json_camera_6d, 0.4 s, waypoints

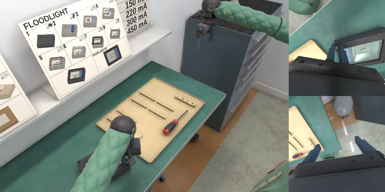R 325 -287 1229, 2 74 68, 75 -46 48, 110. L -69 262 900, 1 74 68, -100 8 -6, 13. Camera 863, -2 -74 -68
{"right": {"position": [0.325, -0.287, 1.229], "rotation": [-0.667, -0.495, 0.558, 0.745, -0.462, 0.481], "gripper": 0.110}, "left": {"position": [-0.069, 0.262, 0.900], "rotation": [0.098, 0.673, -0.733, -0.995, 0.077, -0.062], "gripper": 0.013}}

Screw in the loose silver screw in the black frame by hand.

{"right": {"position": [0.325, -0.287, 1.229], "rotation": [-0.666, -0.495, 0.557, 0.745, -0.462, 0.481], "gripper": 0.110}, "left": {"position": [-0.069, 0.261, 0.899], "rotation": [0.831, 0.365, -0.419, -0.556, 0.568, -0.607], "gripper": 0.013}}
